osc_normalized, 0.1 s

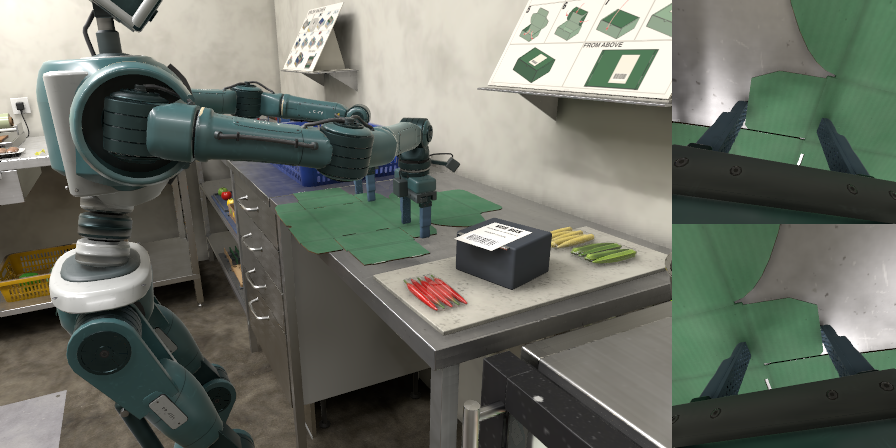R 593 -98 15, 5 5 -100, -6 -100 -5, 80. L 608 197 14, 4 -4 -100, -6 -100 4, 80. Base. Camera 34 -1045 402, 34 88 -33, 92 -38 -4

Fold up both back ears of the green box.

[0.001, 0.007, 0.034, -0.002, 0.005, -0.002, -0.42, 0.000, -0.006, 0.032, 0.000, 0.000, 0.000, -0.43, 0.000, 0.000, 0.000]
